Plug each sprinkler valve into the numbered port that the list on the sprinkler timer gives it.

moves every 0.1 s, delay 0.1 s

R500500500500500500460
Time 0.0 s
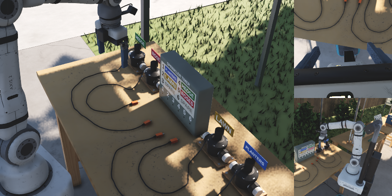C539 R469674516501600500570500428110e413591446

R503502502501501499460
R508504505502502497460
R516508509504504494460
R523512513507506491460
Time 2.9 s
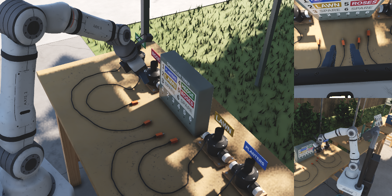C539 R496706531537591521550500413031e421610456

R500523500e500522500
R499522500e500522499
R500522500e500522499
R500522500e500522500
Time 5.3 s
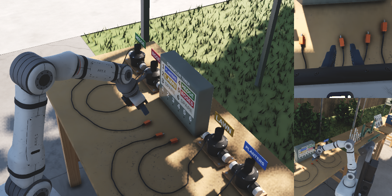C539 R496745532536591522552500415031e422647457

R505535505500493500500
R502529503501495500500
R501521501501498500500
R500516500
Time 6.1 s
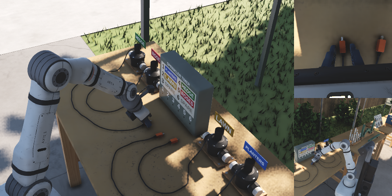C539 R498763534534591526560500420031e430651465

hold
hold
hold
hold
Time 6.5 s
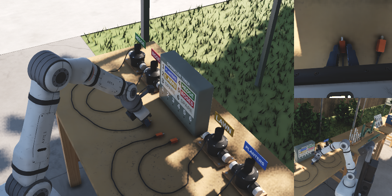C539 R498763534534591526560500420014e430651465

hold
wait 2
R502491500500501500500
R506481501500503500500
R515470501500506500500
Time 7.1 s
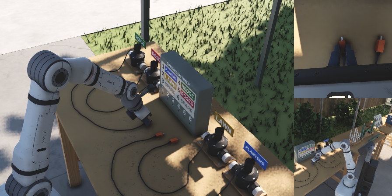C539 R499761534534591526560500420013e430651465

R525468502500508500500
R536478503499509500500
R542493504499508500500
R540504506500506500500
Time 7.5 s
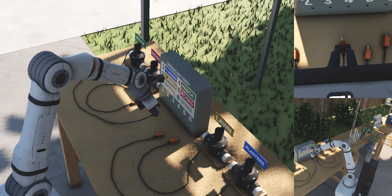C539 R509750535536591521551500414013e431651464

R533507508
R523506508500501499500
R516505507
R508502504
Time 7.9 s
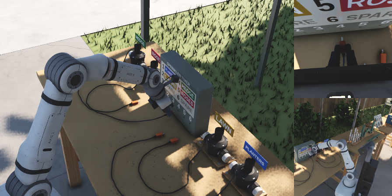C539 R522753538537591519547500412013e440656470

hold
hold
hold
R501500500
R503500502
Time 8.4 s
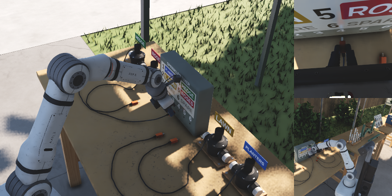C539 R523753539537591520547500412013e441657471

R505500503
R505499503
R505499502
R505500502
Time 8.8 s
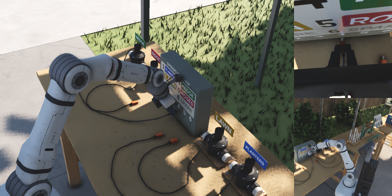C539 R525753540537591520547500412013e443658472

R506501503
R506501503
R507501504501501499500
R509501504
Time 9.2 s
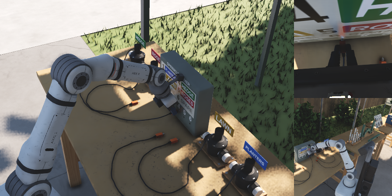C539 R526753541537591519547500412013e444659473

R510501505501500499500
R512501506
R512501506
R512501506
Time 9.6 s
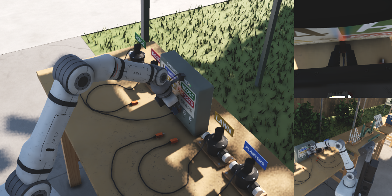C539 R527753541536591519547500412013e445660473

R514501507
R502501501501500499500
hold
hold
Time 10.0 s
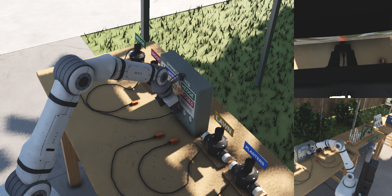C539 R527753541535592519547500412013e445660474

hold
hold
hold
R501500500501500498500
R499500499
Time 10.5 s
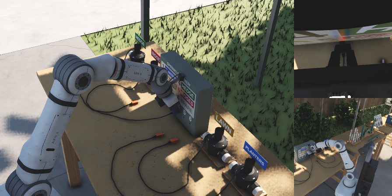C539 R527753541536591519547500412013e445660473

hold
hold
R499500499500500500517
hold
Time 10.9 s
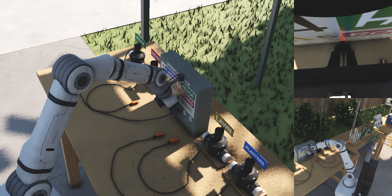C539 R527753541537591520547500412013e444659473

hold
hold
hold
hold
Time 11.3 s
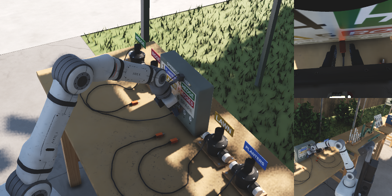C539 R527753541537591520547500412030e444659473

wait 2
R496491498500501500500
R490483494500501500503
R481478483500501500500
R474481471500501500500
R470490461500502500500
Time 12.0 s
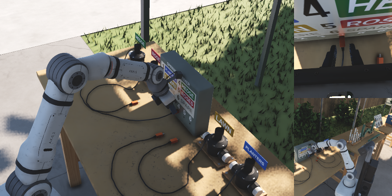C539 R524749539537591520546500411030e440656469

R469500457500502500500
R473506460499502500500
R477505467
R483503476
